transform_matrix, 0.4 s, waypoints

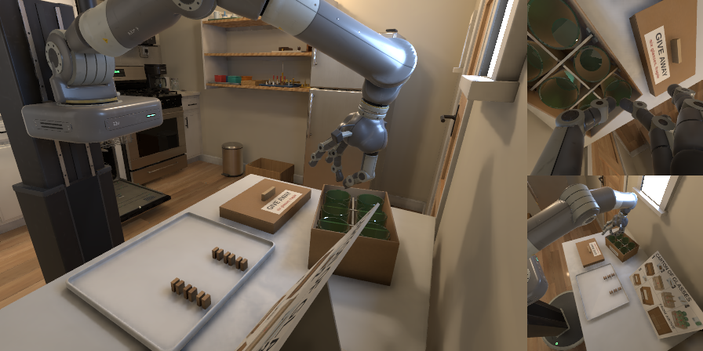R 710 137 155, -20 19 -96, -75 60 28, 5, tips 0 -10 175, 30 94 176, 0 18 178, -30 94 176. Base. Camera 729 -565 421, -30 88 -36, 94 33 1
matrix: -0.632 -0.748 -0.202 0.710 -0.775 0.603 0.190 0.137 -0.020 0.277 -0.961 0.155; gripper: 0.005; thumb: 0.000 -0.010 0.175; index: 0.030 0.094 0.176; middle: 0.000 0.018 0.178; ring: -0.030 0.094 0.176
base: 0.000 0.000 0.000

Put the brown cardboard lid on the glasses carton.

matrix: -0.363 -0.923 -0.128 0.563 -0.932 0.358 0.060 0.179 -0.010 0.141 -0.990 0.138; index: 0.030 0.095 0.176; middle: 0.000 0.019 0.178
